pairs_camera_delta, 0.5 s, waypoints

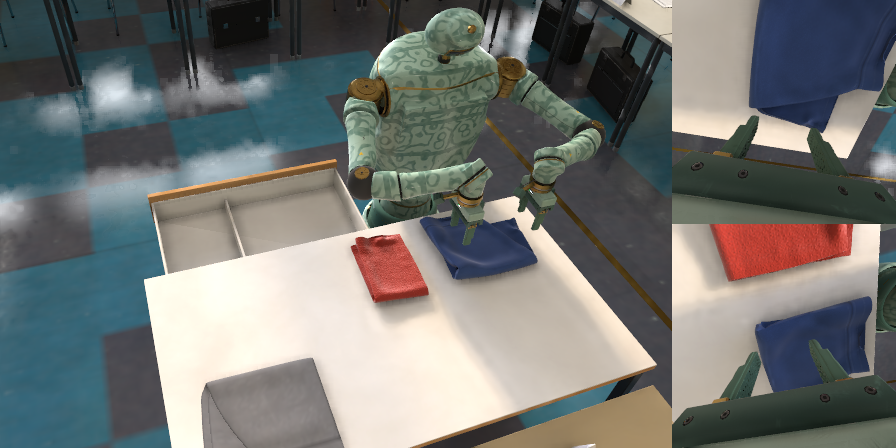R 354 21 1719, -3 71 70, -31 -67 67, 68. L 568 -20 1782, -4 71 71, -30 -68 66, 68. Base. Camera 2150, 4 -71 -70

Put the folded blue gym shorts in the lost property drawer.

R: position x=+0 y=+0 z=+0 | L: position x=+0 y=+0 z=+0 | base forward=+27 left=+1 turn_left=-0.1
